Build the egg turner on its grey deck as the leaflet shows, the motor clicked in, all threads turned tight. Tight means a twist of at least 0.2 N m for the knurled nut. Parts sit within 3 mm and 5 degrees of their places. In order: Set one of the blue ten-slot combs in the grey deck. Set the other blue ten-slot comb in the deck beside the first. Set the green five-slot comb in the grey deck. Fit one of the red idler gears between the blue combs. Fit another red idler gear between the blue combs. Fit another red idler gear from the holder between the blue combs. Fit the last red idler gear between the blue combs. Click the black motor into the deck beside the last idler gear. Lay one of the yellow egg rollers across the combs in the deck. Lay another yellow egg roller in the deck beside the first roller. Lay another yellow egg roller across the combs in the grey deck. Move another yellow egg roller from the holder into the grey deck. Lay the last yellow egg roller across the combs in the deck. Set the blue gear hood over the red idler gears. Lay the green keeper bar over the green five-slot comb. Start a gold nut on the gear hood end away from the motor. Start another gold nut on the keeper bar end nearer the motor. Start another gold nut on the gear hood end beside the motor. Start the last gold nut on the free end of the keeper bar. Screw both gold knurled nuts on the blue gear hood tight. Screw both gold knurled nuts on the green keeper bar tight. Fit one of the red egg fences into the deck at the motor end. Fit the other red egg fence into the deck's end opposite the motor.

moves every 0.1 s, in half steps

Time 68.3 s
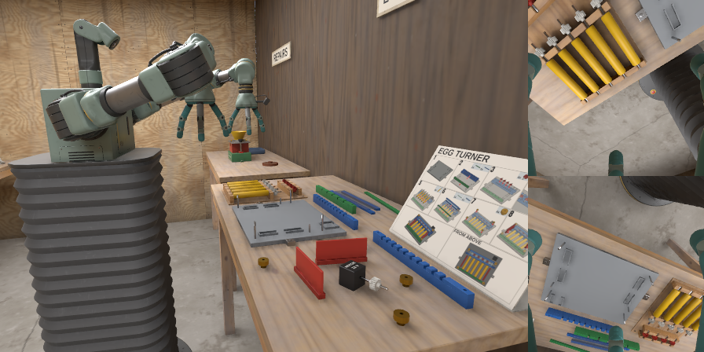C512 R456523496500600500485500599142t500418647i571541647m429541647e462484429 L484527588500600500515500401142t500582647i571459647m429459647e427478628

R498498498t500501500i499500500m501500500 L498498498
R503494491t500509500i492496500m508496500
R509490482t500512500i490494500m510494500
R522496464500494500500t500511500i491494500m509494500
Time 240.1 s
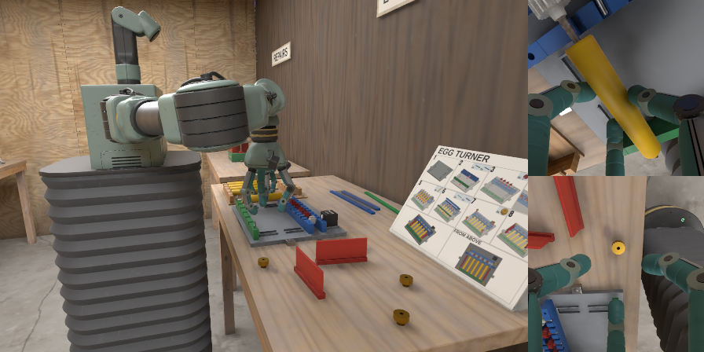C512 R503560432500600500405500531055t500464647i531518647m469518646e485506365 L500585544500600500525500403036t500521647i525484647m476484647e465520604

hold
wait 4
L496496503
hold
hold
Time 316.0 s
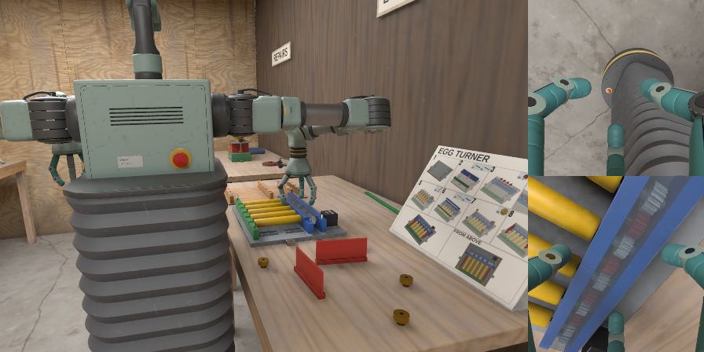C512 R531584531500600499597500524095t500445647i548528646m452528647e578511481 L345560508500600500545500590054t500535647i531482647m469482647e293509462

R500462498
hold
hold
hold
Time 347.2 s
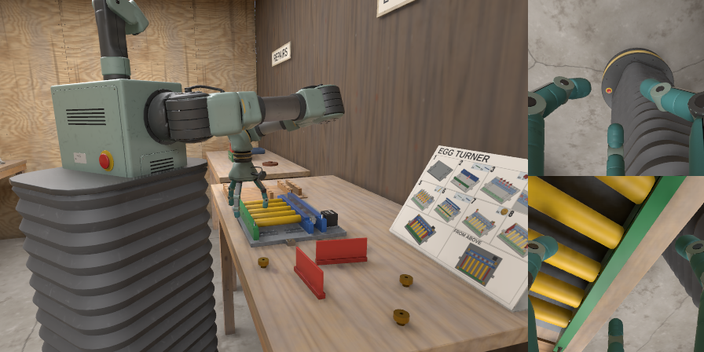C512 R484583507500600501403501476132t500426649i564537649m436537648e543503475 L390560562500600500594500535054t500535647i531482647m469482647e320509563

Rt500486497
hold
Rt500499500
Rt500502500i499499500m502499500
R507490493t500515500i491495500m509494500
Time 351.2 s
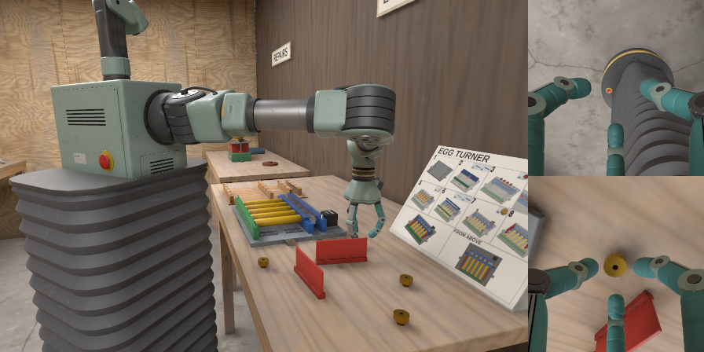C512 R567590462499600500525500403040t500472647i524514647m476514646e549508398 L390560561500600500594500535054t500535647i531482647m469482647e320509563

R498542500
R498536500
R498528498
R498516498e501510504 Le500500502
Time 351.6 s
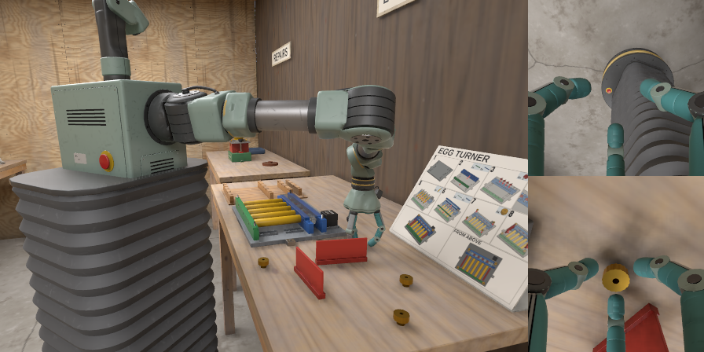C512 R567596462499600500525500403040t500472647i524514647m476514646e549509400 L390560561500600500594500535054t500535647i531482647m469482647e320509563

hold
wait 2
R500498498
hold
Rt500505500i495498500m504498500
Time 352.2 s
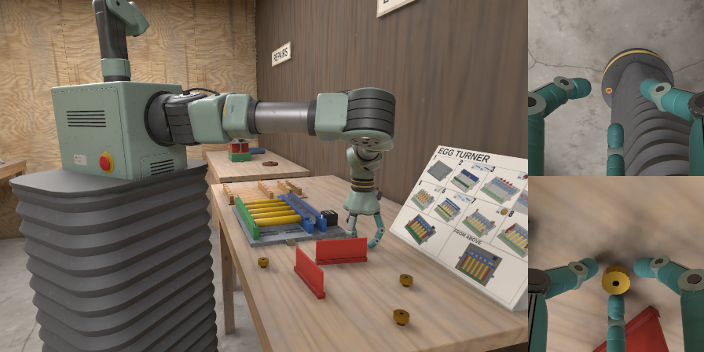C512 R567597462499600500525500403040t500472647i524514647m476514646e549510400 L390560561500600500594500535054t500535647i531482647m469482647e320509563

hold
Rt500505500i495498500m504498500
Rt500505500i495497500m504497500
Rt500505500i496497500m504497500
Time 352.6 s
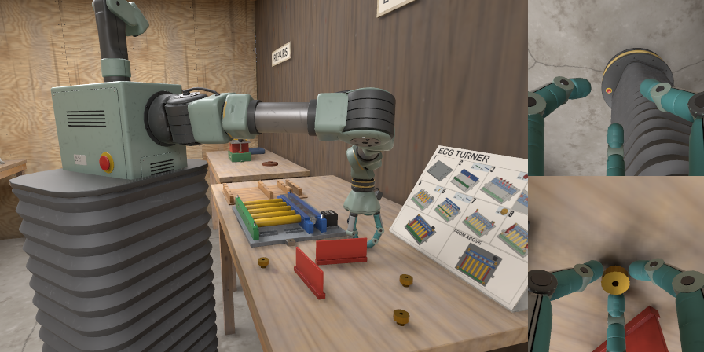C512 R567597462499600500525500403029t500478647i519512647m480512647e549510400 L390560561500600500594500535054t500535647i531482647m469482647e320509563

Rt500505500i496497500m504497500
Rt500505500i495497500m504498500
Rt500501499i498499499m502499499
Rt500507496i491494495m509495495
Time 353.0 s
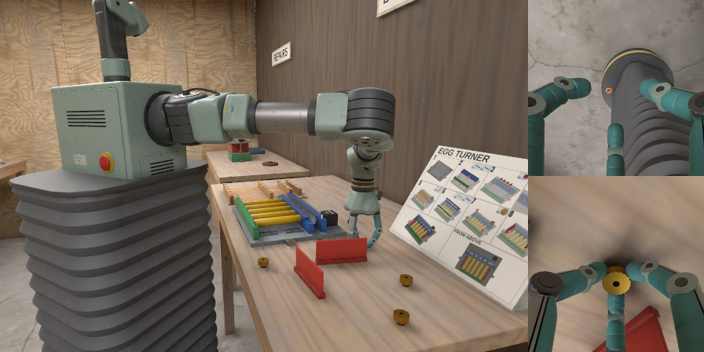C512 R567597462499600500525500403023t500481647i517510647m482510647e549510400 L390560561500600500594500535054t500535647i531482647m469482647e320509563

Rt500513493i483490490m516491491
Rt500517492i479488487m520488488
Rm519489489
hold
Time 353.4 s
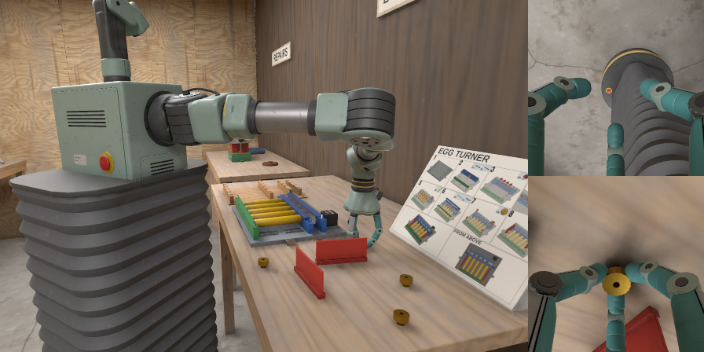C512 R567597462499600500525500403020t500483646i515510646m484509646e549510400 L390560561500600500594500535054t500535647i531482647m469482647e320509563

Rt500515493i481488488
hold
hold
R498490500
R498480500
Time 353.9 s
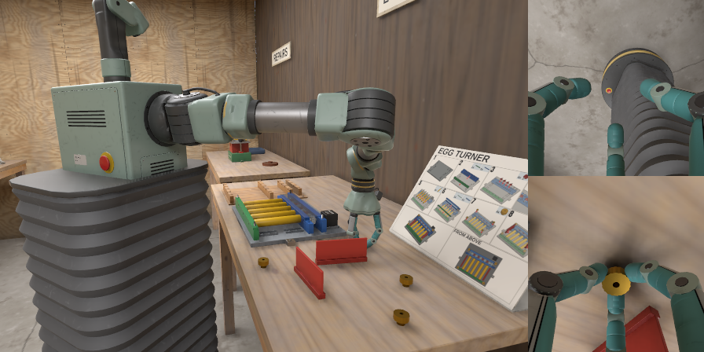C512 R567597462499600500525500403020t500482646i515509646m484509646e549510400 L390560561500600500594500535054t500535647i531482647m469482647e320509563

R500466500
R500454500500496498500
R499438508500484498500
R496430523500470500500
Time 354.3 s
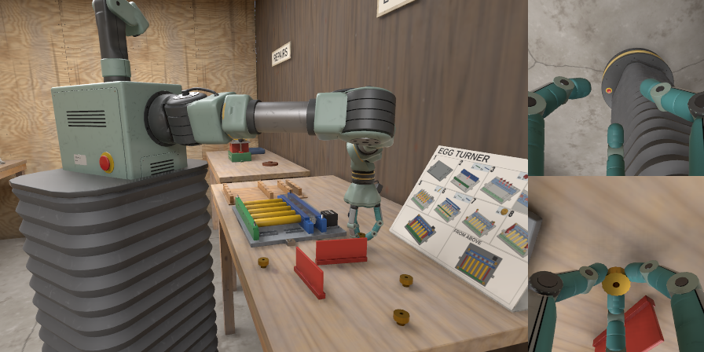C512 R567591463500600500527500404020t500482646i515509646m484509646e549509399 L390560561500600500594500535054t500535647i531482647m469482647e320509563

R488432547500456500500
R481442562500450500500
R481462552500462500500
R489480530500478500500
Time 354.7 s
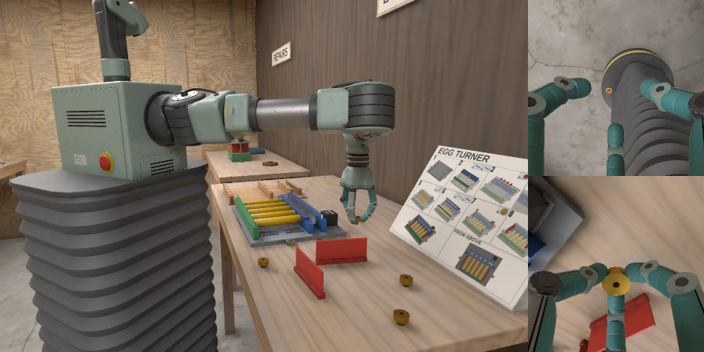C512 R565581471500600500550500413020t500482646i515509646m484509646e550506404 L390560561500600500594500535054t500535647i531482647m469482647e320509563

hold
hold
hold
hold
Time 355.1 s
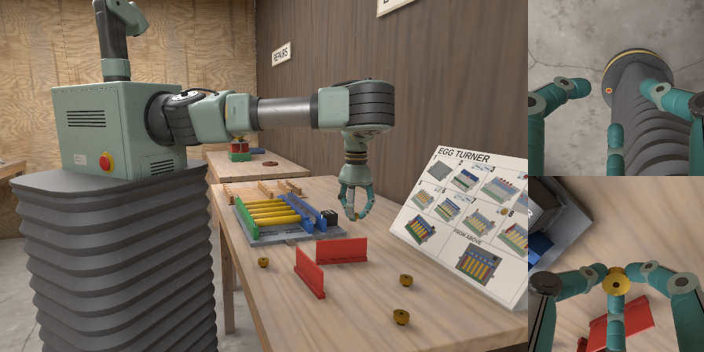C512 R565580472500600500553500415020t500482646i515509646m484509646e551506405 L390560561500600500594500535054t500535647i531482647m469482647e320509563

R487490529500482500500
R474482558500464500500
R459476591500444500500
R452476608500434500500
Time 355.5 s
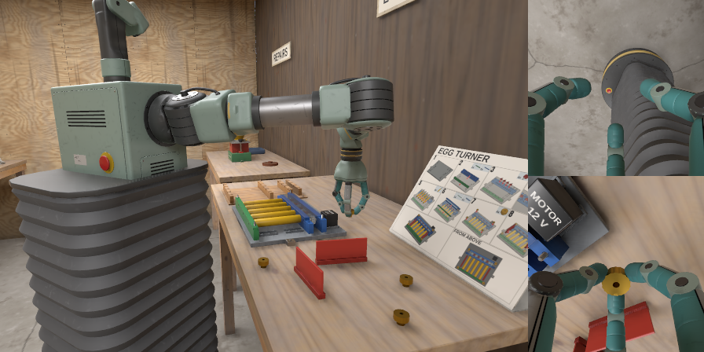C512 R562578479500600500565500424020t500482646i515509646m484509646e552504412 L390559561500600500594500535054t500535647i531482647m469482647e320509563

R448476617500428500500
R445478622502426500500
R443480622502424500500
R443480622502424500500
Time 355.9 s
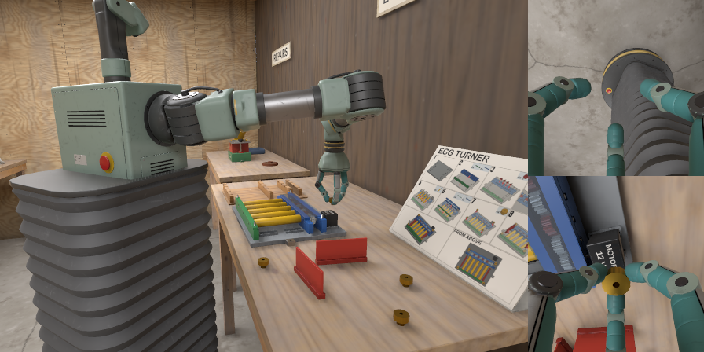C512 R554575499500600500590500456020t500482646i515509646m484509646e554499431 L390560561500600500594500535054t500535647i531482647m469482647e320509563

R443482622500424500500
R443484622500424500500
R443486622500424500500
R443486622502424500500
